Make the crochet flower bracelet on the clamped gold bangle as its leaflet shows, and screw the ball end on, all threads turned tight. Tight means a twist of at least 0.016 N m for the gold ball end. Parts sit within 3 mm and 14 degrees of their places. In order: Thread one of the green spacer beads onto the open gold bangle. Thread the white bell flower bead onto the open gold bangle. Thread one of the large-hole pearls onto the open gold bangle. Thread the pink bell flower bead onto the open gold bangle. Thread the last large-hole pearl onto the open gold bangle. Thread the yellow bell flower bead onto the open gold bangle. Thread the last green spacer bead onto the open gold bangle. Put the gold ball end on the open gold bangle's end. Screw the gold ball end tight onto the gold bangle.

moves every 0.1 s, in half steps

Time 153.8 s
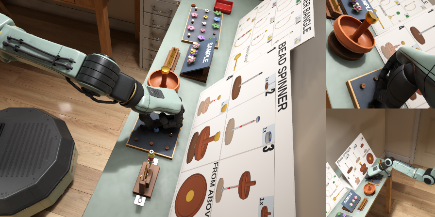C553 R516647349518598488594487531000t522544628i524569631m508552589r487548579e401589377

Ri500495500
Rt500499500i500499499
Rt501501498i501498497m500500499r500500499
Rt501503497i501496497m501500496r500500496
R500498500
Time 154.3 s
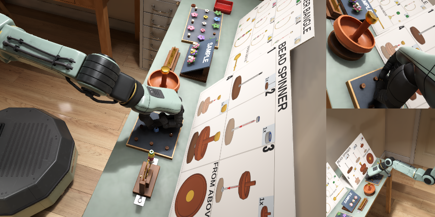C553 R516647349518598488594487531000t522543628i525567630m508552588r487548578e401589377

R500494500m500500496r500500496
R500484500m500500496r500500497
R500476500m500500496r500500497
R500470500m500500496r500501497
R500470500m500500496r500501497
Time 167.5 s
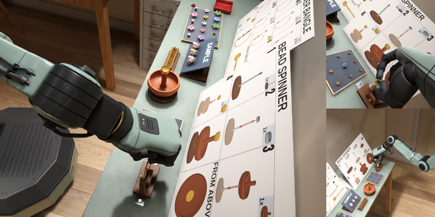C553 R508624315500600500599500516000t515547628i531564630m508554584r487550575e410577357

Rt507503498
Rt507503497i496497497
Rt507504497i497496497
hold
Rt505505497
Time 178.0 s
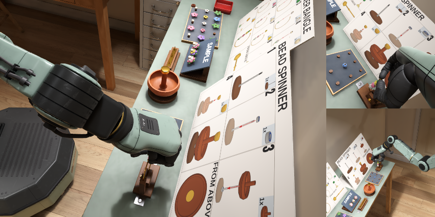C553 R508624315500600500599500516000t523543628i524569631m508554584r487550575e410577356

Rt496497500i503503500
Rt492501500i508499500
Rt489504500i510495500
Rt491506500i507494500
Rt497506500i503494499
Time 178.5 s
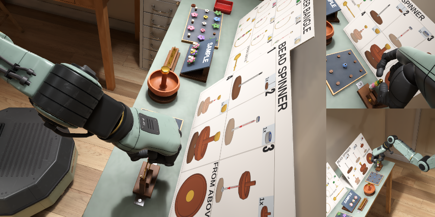C553 R508624315500600500599500516000t512543628i534568631m508554584r487550575e410577357

Rt503507499i498494498
Rt506507498i496493497
Rt506505499i496495498
Rt505503499i497497499
Rt506503498i497497498
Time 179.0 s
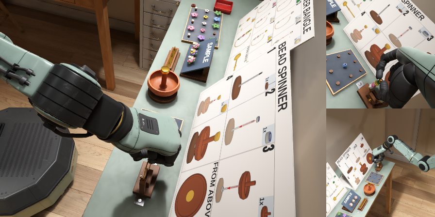C553 R508624315500600500599500516000t514548629i532563630m508554584r487550575e410577357

Ri496497498
Rt507503497i496498497
Rt507503497i496497497
Rt507504497i497497497
Ri498496497
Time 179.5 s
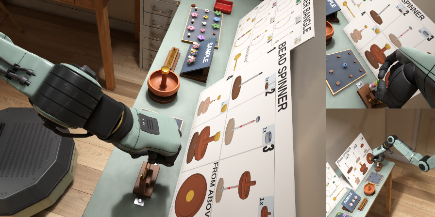C553 R508624315500600500599500516000t520545628i527567631m508554584r487550575e410577357

Rt505505498
Rt502499500i498501499
Rt501496500i498504499
Rt501495500i499505500
Rt498496500i502504500
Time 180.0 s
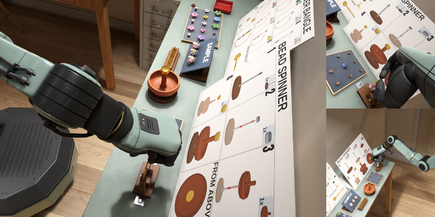C553 R508624315500600500599500516002t523541628i524570630m508554584r487550575e410577357

Rt493499500i506500500
Rt489503500i510496500
Rt489506500i509495500
Rt494506500i504495500
Rt501507499i499494499
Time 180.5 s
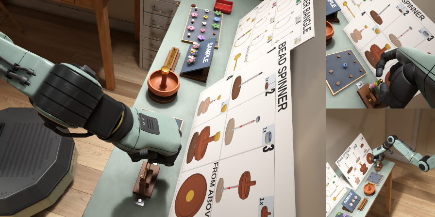C553 R508624315500600500599500516000t511545628i535567630m508554584r487550575e410577357

Rt506507499i496493498
Rt506507498i495493497
Rt506504499i497496499
Ri497497498
Rt506503498
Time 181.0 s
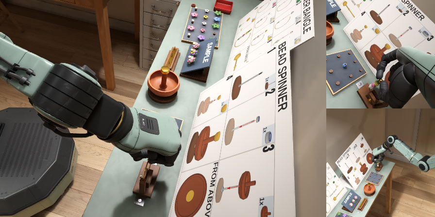C553 R508624315500600500599500516000t514548629i532564631m508554584r487550575e410577357

Rt507503497i497497497
Rt507503497i496497497
Rt508503497i496497497
Ri496496497
Rt506505497
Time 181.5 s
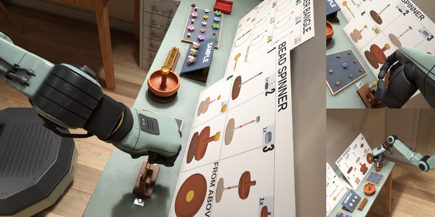C553 R508624315500600500599500516000t521545628i526567631m508554584r487550575e410577357

hold
Rt502497499i500503499
Rt501495499i499505499
Rt499495500i500505500
Rt495497500i505502500
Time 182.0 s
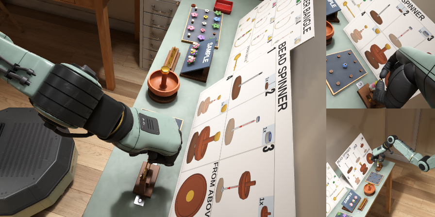C553 R508624315500600500599500516003t523541627i524571630m508554584r487550575e410577357

Rt491502500i509498500
Rt489505500i510495500
Rt492506500i506495500
R500500500t498506500i501494499
Rt504507499i497493498
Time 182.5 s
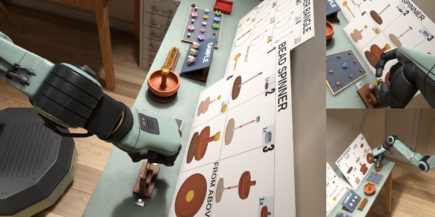C553 R508624315500600500599500516000t511546628i535566630m508554584r487550575e410577357

Rt506507499i495493498
Rt506504499
Ri497497499
Rt505503498i497497498
Rt506503497i497498497
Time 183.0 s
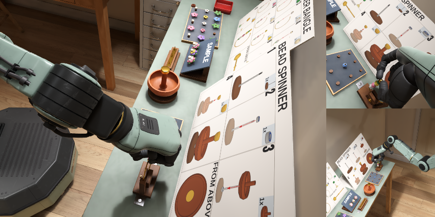C553 R508624315500600500599500516000t515547629i531564631m508554584r487550575e410577357

Rt507503497i497498497
Rt507504497i496497497
Rt506504497
Rt506505498i497496497
hold
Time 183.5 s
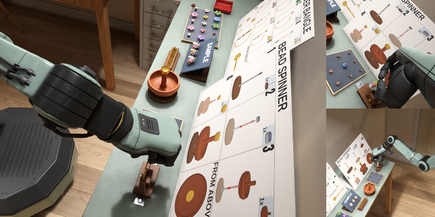C553 R508624315500600500599500516000t521544628i525567631m508554584r487550575e410577357

Rt502499500i499501499
Rt501495500i500504500
Rt500495500i500505500
Rt497496500i503503500
Rt492500500i507500500
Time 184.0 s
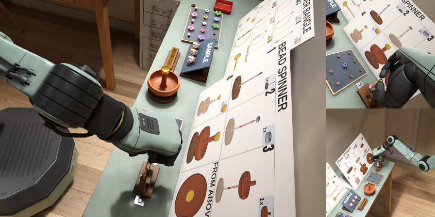C553 R508624315500600500599500516004t523540628i525572631m508554584r487550575e410577357

Rt489504500i510496500
Rt490506500i508495500
Rt495506499i503494499
Rt502507499i498494498
Rt506507499i495493498
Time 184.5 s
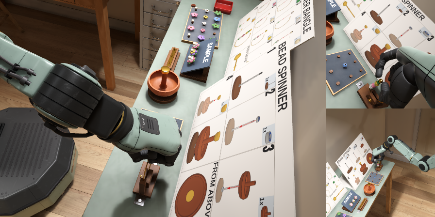C553 R508624315500600500599500516000t511547628i534565630m508554584r487550575e410577357

Rt507505499
hold
Ri497497498
Rt506503498
Rt506503497i496497497
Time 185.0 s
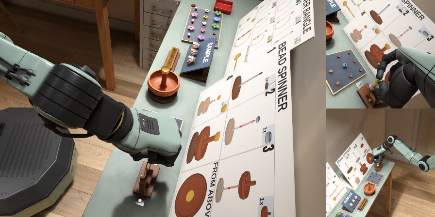C553 R508624315500600500599500516000t515547629i531565631m508554584r487550575e410577357

Rt507503497i496497497
Rt507504497
Rt507504497i498496497
Ri499496497
Rt504499500i499501499
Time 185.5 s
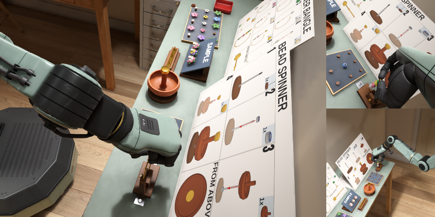C553 R508624315500600500599500516000t521544628i526567631m508554584r487550575e410577356

Rt503497500i499503499
Rt502495500i499505499
Rt499496500i501504500
Rt494498500i505502500
Rt490503500i509497500
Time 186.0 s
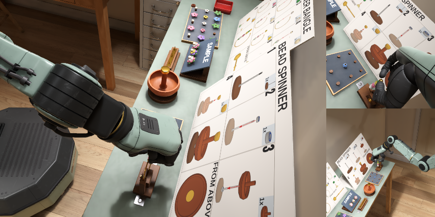C553 R508624315500600500599500516004t522540628i526572630m508554584r487550575e410577357

Rt489505500i509495500
Rt493506500i505494500
Rt499506499i500494499
Rt504507499i496493498
Rt506507498i495493498
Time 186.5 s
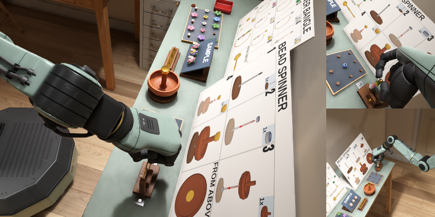C553 R508624315500600500599500516000t512547628i533564629m508554584r487550575e410577357

Rt506504499i497496499
hold
Rt506503498i497497497
Rt507503498i497498497
Rt508503497i496498497
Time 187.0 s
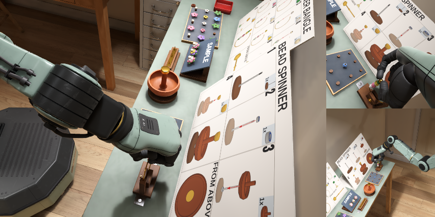C553 R508624315500600500599500516000t515547628i530565631m508554584r487550575e410577357

Rt508503497i496497497
Rt508503497
Rt507504498i498496497
hold
Rt502498500i499502499
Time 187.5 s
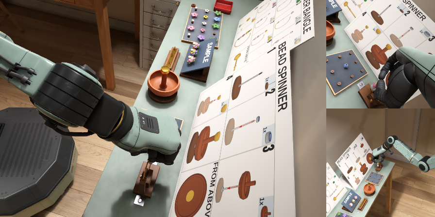C553 R508625316500600500599500517000t523544628i525566630m508554584r487550575e410577357

Rt500495500i498506500
Ri499506500
Rt495497500i503503500
Rt491501500i508499500
Rt489504500i511496500
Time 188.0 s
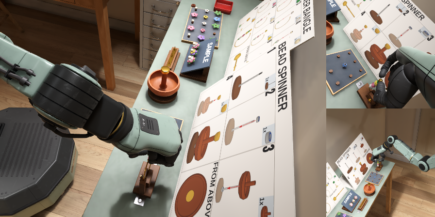C553 R508624315500600500599500516003t519540628i528571630m508554584r487550575e410577357

Rt491506500i507495500
Rt497506500i502494499
Rt503507499i497493498
Rt506507499i495493498
Rt506505499
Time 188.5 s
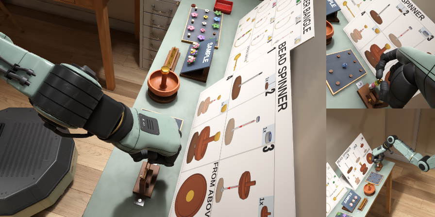C553 R508624315500600500599500516000t513548628i533563630m508554584r487550575e410577357

hold
Rt506503498i498497498
Rt506503498i497497498
Rt507502497i496497497
Rt508503497i496497497
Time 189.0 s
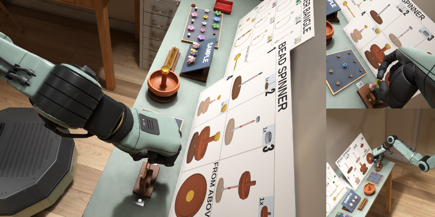C553 R508625315500600500599500517000t515546628i529565631m508554584r487550575e410577357

Rt509503497i497497497
Rt508504498i497497497
Rt507505498i499496497
Rt504504498
Rt502501499i500499498
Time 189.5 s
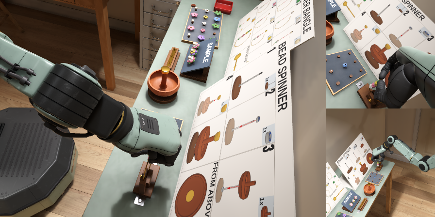C553 R508624315500600500599500517000t522544628i525567631m508554584r487550575e410577357

Rt501496500i499504499
Rt501495500i499505499
hold
hold
Rt499499500i501501500
hold
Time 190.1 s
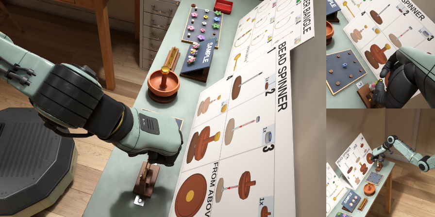C553 R508624315500600500599500516005t523539628i525572630m508554584r487550575e410577357

Rt500501500i499500500m500500501
Rt500501501i499501501m500499505r500499503
Rm500499506r500499505
Rt500498501i500502501
Ri500502500
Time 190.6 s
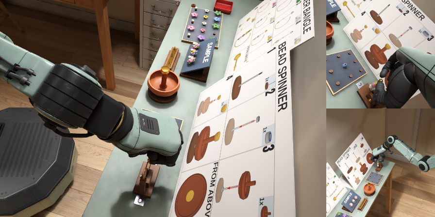C553 R508624315500600500599500516005t522539629i524574631m508552590r487549580e410577357

R500502500t500498500
hold
hold
R500502500
hold
hold
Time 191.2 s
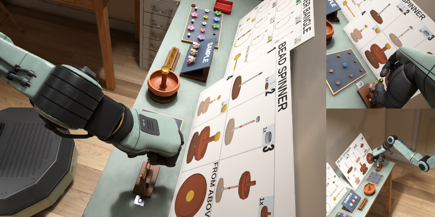C553 R508625315500600500599500516007t522538629i524575631m508553590r487549580e410577357

hold
R500502500
hold
hold
R500500500
R501502502
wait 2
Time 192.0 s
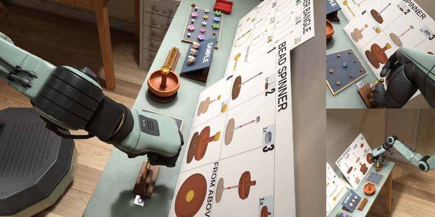C553 R508626315500600500599500516007t522538629i524575631m508553590r487549580e410577357

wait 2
R498498501
R500496500
R500496500
R500496500
R500496500
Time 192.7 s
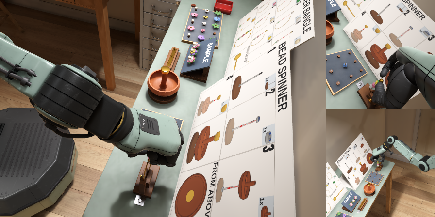C553 R508625315500600500599500516007t522538629i524575631m508553590r487549580e410577357

hold
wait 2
Rt500504500i500497500
Rt500506500i500495500
hold
Ri501495500
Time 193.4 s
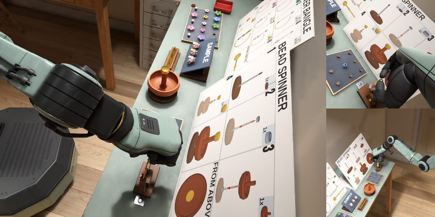C553 R508625315500600500599500516000t522542629i524571631m508553590r487549580e410577357

Rt500497500i501495500
Ri501495500
R500500500i500498500
Rt500503499i500498499m500500499r500500499
Rt500507497i500497497m500500496r500500497
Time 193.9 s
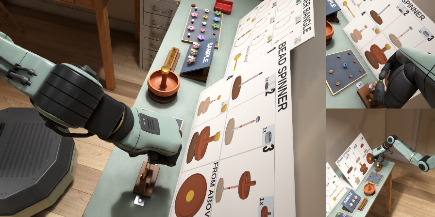C553 R508624315500600500599500516000t522541629i525567631m508553589r487549579e410577357

Rt501508497i501495497r500500496
Ri501495497m500500496
Rm500500496r500500497
Rt500503499i500497498m500500496r500500497
Rt500502500i500497499m500500496r500500497
